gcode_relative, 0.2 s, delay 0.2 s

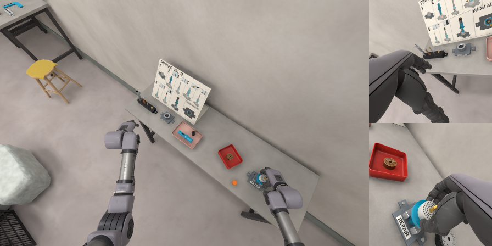R 330 -449 101, 0 0 -100, 99 -16 0, 36, tips 16 21 124, 23 72 125, 5 73 125, -12 43 55, -28 40 51. L 571 262 217, 0 0 -100, -100 0 0, 96, tips 15 12 123, 26 -105 124, 5 -106 125, -16 -106 122, -40 -102 103. Base. Camera 223 -2 1034, 45 -2 -89, -4 -100 0

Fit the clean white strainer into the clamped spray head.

T1 G91 G1 X0.0 Y0.1 Z1.0 A0.0 B0.0 C0.0 S44.1
T1 M100 (thumb) 0.0 -4.5 0.1
T1 M100 (index) 0.6 4.2 0.1
T1 M100 (middle) 0.0 4.3 0.1
T1 M100 (ring) -0.1 -0.5 1.5
T1 M100 (little) -0.1 -0.5 1.0
